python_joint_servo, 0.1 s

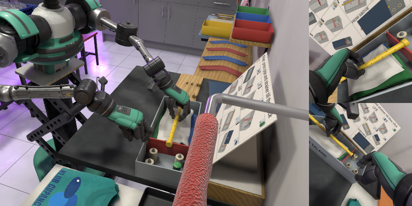R joints 80 65 -70 92 79 -45 4, 631 -290 132, 18 8 -98, 91 37 20, 28, tips 15 25 125, 23 68 125, 6 68 125, -10 40 66, -21 39 60. L joints 91 -9 -83 37 45 -72 65, 685 -63 81, 0 1 -100, -98 -22 0, 10, tips 14 -35 124, 24 -60 125, 5 -60 125, -10 -43 56, -22 -42 51. Torso joints 225. Base. Camera 909 -796 664, -33 75 -57, 90 43 4
right.servo_j([1.404, 1.128, -1.223, 1.602, 1.385, -0.794, 0.077])
right.gripper.move(0.028)
right.move_thumb(0.015, 0.025, 0.125)
right.move_index(0.023, 0.068, 0.125)
right.move_middle(0.006, 0.068, 0.125)
right.move_ring(-0.010, 0.040, 0.066)
right.move_little(-0.021, 0.039, 0.060)
left.servo_j([1.582, -0.164, -1.445, 0.654, 0.793, -1.250, 1.131])
left.gripper.move(0.010)
left.move_thumb(0.014, -0.035, 0.124)
left.move_index(0.024, -0.060, 0.125)
left.move_middle(0.005, -0.060, 0.125)
left.move_ring(-0.010, -0.043, 0.056)
left.move_little(-0.022, -0.042, 0.051)
torso.move(0.225)
base.move(0.000, 0.000, 0.000)

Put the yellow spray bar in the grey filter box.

right.move_thumb(0.014, 0.025, 0.124)
right.move_middle(0.006, 0.069, 0.126)
right.move_ring(-0.010, 0.040, 0.065)
left.servo_j([1.574, -0.167, -1.448, 0.650, 0.788, -1.243, 1.135])
left.gripper.move(0.000)
left.move_thumb(0.017, -0.057, 0.116)
left.move_index(0.022, -0.049, 0.121)
left.move_middle(0.005, -0.049, 0.120)
left.move_ring(-0.010, -0.044, 0.055)
